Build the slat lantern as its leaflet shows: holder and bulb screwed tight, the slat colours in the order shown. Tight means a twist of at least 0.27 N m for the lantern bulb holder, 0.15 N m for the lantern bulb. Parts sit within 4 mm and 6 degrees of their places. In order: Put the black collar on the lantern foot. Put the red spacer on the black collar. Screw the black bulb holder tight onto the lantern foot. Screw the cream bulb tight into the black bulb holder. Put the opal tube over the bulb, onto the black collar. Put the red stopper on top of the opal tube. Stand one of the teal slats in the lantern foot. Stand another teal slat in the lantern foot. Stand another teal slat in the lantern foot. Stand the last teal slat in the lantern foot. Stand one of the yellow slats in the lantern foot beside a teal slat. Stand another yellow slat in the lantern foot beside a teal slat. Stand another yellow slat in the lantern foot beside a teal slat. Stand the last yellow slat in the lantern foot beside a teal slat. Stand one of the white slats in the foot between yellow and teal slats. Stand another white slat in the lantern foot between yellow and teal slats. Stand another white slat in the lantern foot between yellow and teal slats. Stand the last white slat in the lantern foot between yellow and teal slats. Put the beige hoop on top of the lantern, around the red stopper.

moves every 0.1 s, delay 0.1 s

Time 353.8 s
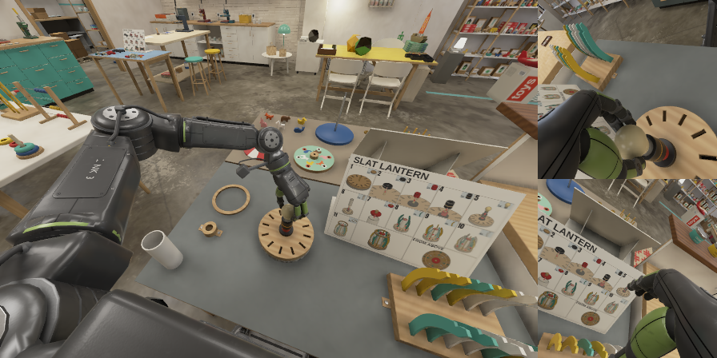C546 R606557283500600500553500585096t515488623i521606624m504606625r487607622l472604602e629536200 L516616326500600501438499579036t516480624i524429626m506429625r490457556l478458551e433550328 E517546

L498498500500555501500t498478495m501511496e550501503
L498498500500555501500
L498498500501555501500e547498498
L498498500501555501500
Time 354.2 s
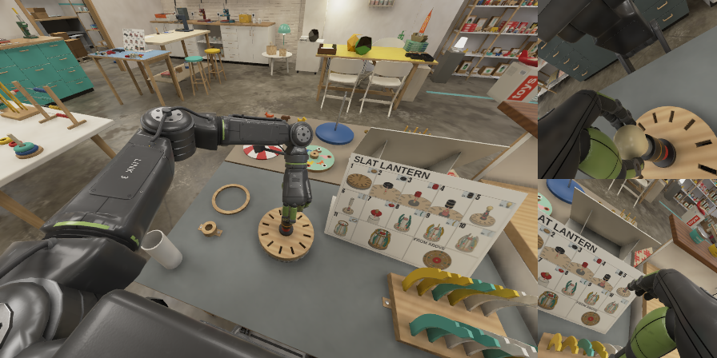C546 R606556283500600500553500585096t515488623i521606624m504606625r487607622l472604602e628535200 L515615326501600500516500599036t513480624i524429626m507428625r490457556l478458551e452551330 E517546

L498498500501555501500t502481495i498511497e534492494
L499498500501545501500t501491499i499505499m500505499
L499497500501530501500t501500500i500499500m500499500
L499497500501516501500t500502500i500497500m500497500
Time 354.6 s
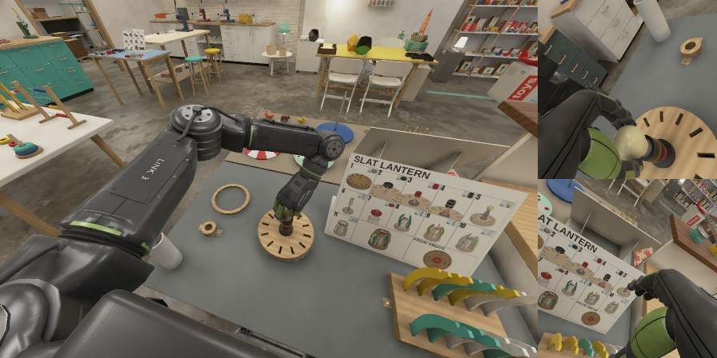C546 R606556283500600500553500585096t515488623i521606624m504606625r487607622l472604602e628535200 L515615326501600499580500560037t512481624i524430625m507429625r490457556l478458551e465548328 E517546

Lt500504500i500495500m500496500
Lt501506500i500491500m500493500r500501502l500501501
Lt502505500i500493500m500494500r500502506l500501503
Lt502501500i500497500m500497500r500501505l500501503
